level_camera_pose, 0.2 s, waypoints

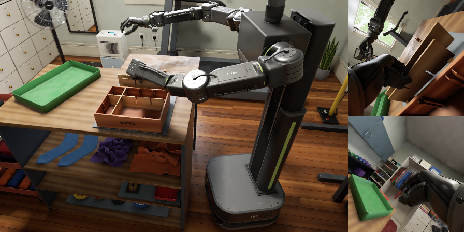R -280 508 1325, -74 64 -20, -62 -76 -17, 13, tips 12 27 105, 20 52 105, 5 52 105, -8 34 56, -18 33 50. L -175 652 1052, -22 94 28, -19 24 -95, 0, tips 12 -34 104, 21 -44 105, 4 -45 105, -8 -34 49, -18 -34 44. Base. Camera 1320, -1 64 77, 100 2 0
R430627581426564480438424483013t500500500i500500500m500500500r500500500l500500500 L456663513478594528481524405000t500500500i500500500m500500500r500500500l500500500 B500500500

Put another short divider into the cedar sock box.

L456653513478594527483524404000t505472485i496515493m500515492r500499499
